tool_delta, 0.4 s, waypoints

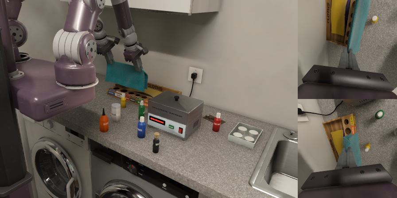R -32 351 1190, 27 89 36, -52 45 -73, 4. L -189 350 1300, 26 90 36, -52 44 -73, 5. Base. Camera 579, 2 40 92, 100 -5 0

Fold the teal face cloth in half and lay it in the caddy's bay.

R500499500500501500496 L499499500501499500495 B500500500
